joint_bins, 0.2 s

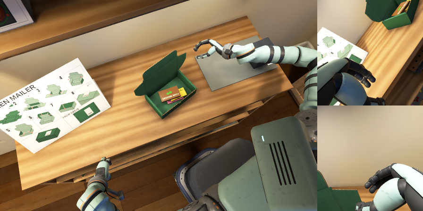R joints 55 74 -46 117 48 -40 131, 577 -175 1008, 32 81 -50, 93 -36 0, 29, tips 13 19 105, 17 60 105, 3 61 106. L joints 12 43 41 125 123 -138 39, 373 415 963, 0 0 -100, -91 42 0, 31, tips 13 -17 104, 18 -61 105, 3 -61 105. Torso joints 213. Base. Camera 222 251 1826, 29 -16 -94, -56 -83 -3

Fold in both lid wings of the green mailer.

128 128 128 130 128 126 130 91 128 128 128 128 128 128 128 128 128 127 128 130 128 129 128 127 99 128 128 128 128 128 128 128 128 128 128 134 102 140
